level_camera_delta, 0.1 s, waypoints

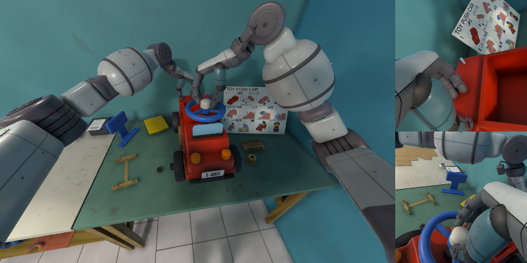R 30 227 426, -13 97 -20, -81 1 58, 29, tips 21 32 153, 34 81 154, 9 82 153. L -62 345 705, 0 100 1, -77 1 -63, 47, tips 20 -24 153, 34 -92 155, 9 -92 155. Base. Head -9 41. Camera 1416, 0 66 75, 100 0 0

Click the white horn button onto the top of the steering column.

R500502502499500499485t504534489i497482495m499486495 L500502502499500500501t502501500i500500500m500500500 B500500500 E499500
